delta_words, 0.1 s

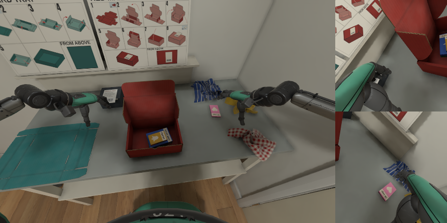R 281 439 390, -4 100 3, -36 -4 93, 96, tips 15 -33 110, 21 126 111, 4 127 112, -12 126 108, -30 122 87. L -299 424 356, 2 100 5, -50 5 -87, 96, tips 15 9 124, 21 -102 125, 4 -102 125, -12 -103 122, -27 -98 105. Base. Head 0 45. Camera 1363, 0 75 66, 100 0 0

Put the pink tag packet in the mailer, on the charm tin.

R left 8 down 16 away 63 tipnear 1 cw 15t500510507i500488509m500487509r500489509l501493508 L left 1 down 1 away 1 tipaway 0 close 1t500500500i500500500m500500500r500500500l499497498 B500500500
